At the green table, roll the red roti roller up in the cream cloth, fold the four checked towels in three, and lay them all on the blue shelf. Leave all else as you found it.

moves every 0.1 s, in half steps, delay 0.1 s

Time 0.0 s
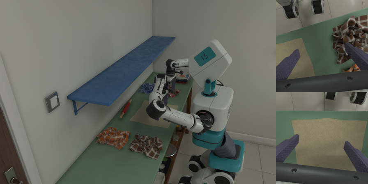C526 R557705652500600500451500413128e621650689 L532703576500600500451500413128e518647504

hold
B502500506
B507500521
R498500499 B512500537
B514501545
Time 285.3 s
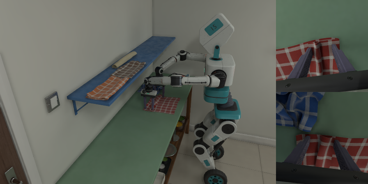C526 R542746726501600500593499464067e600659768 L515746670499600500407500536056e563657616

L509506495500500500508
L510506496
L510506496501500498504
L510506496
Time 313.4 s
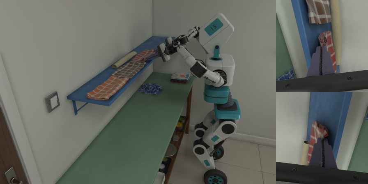C526 R531633720415541533539591485004e627603762 L512633670416542533461409515004e590623578

hold
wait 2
R499498502500500500520 L500498500499500502521
R497494501 L497494501
R495490502 L496490500
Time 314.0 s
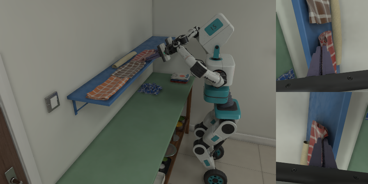C526 R531633720415542533539591485004e627603762 L512633670415542533461409515004e590623578

R495488502 L496486500
R503494497 L504494500
R514496493 L514496497
R526498489 L525500491
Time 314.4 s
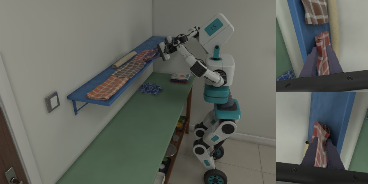C526 R531631720415542533539591485024e628603762 L511631670415542533461409515025e590622578

R533498488 L533500488
R543498492 L543498490e520496484
R554496501 L554496497e523490488
R571492522 L567494511
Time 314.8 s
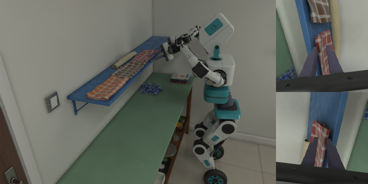C526 R538630718415541533539591485024e630601762 L518630668415541533462409515025e593622575

R578492537e551488543 L572492526
R550496530 L547494522
hold
hold
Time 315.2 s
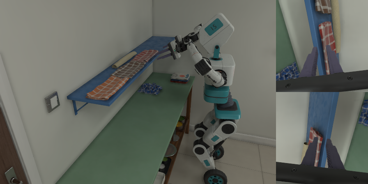C526 R552629723415541532538591485024e639599770 L532629671415541533462409515025e596618576

hold
R509516504498500495530 L512516507500498496520
R519536506498498490500 L524536515498496490500
R525554508495498485500 L533554520495494485500
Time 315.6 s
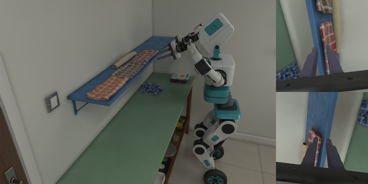C526 R553630723416543532540590484024e639600770 L532630671416543532460410515025e596618576

R528566512494496482500 L536564522493494482500
R529572514493496480500e500520530 L536574522493494480500e490480535
R526578515492498477500e499520528 L534578523494494478500e488484538
R521580518492498477500 L530580521492496477500e481490540
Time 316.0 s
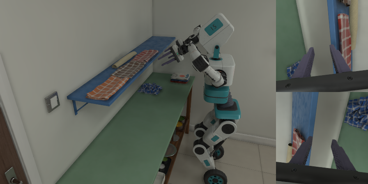C526 R559644726421554528551584482054e639603776 L540644676420554527448416517045e593614583

R516582520492498477500 L526584522492496477500e477494540
R513584521493498475500 L526584522493496475500e477498540
R516586520493498475500 L526584520493496475500
R516586520493498475500 L523586518493496475500
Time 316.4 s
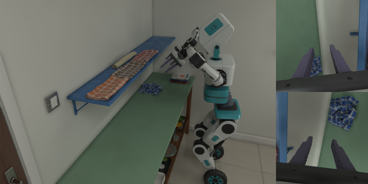C526 R562662730431569524565573478054e637609783 L546662680430569520434427519045e589612592

R516584520493500475500 L519586517495496476500
R514580519492500477500 L515578515494498478500
R511570515493500482500e493528521 L514568513495500481500e478514527
R510554513495500485500 L511554509496498483500
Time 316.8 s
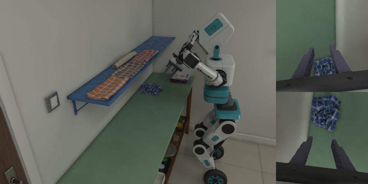C526 R566680734444581519577559475054e634618789 L551680684443581515422441520045e582616600

R508538508497500488500 L507540505498498488500
R505522504 L503522503
hold
hold
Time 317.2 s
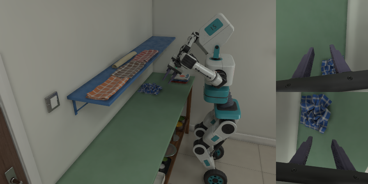C526 R567689736452586516582551473054e633621791 L552689685450586513417448520045e579618603

hold
B500500499
B503500489
B507500472
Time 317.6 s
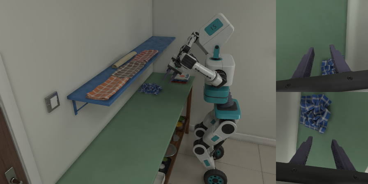C526 R568689736451586517582551473054e633621792 L552689686450585513417448521045e579618603

R498500504 B511500456
B513499447
L499500502 B513499448
B510500459
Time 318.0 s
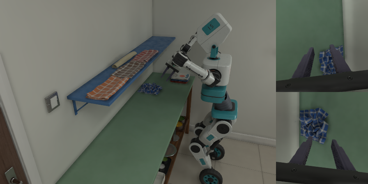C526 R572689751454586523577551462054e643622796 L550689703452585520421448532045e567618616

B506500476
L502500496
R499500497 L502500496
hold
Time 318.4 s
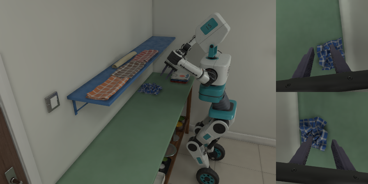C526 R575689758456586526575551458054e651622799 L550689711453586522423448537045e560618625

hold
hold
R497520503499502497500 L502520510499500497500
R492540508496502494500 L502542520497500492500
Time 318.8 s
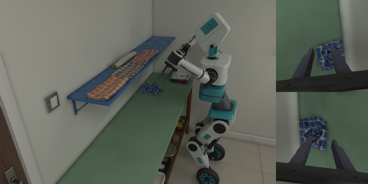C526 R574689757456586526575551458054e650622799 L550690711453586523423448537045e560618625

R487558516493504491500 L500558530494502489500
R482568521492508488500 L498566536493504486500
R478572521491508485500 L494570539494504484500
R475570524489508485500e471532501 L491570542494504484500e484538552
